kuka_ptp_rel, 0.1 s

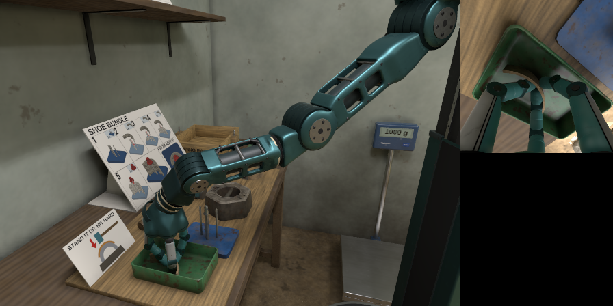R joints -22 48 35 -28 -51 -138, 644 182 34, 0 -4 -100, -99 15 -1, 5, tips 0 -10 151, 12 7 152, -8 4 150. Torso joints 697. Base. Camera 483 731 501, 3 -94 -35, -100 -3 -2

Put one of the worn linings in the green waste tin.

PTP_REL {A1 0.00, A2 -0.06, A3 0.14, A4 0.03, A5 -0.07, A6 -0.05}
GRIP(21.3)
SET_thumb({thumb_x 0.0, thumb_y -1.1, thumb_z 0.0})
SET_index({index_x 1.5, index_y 0.3, index_z -0.1})
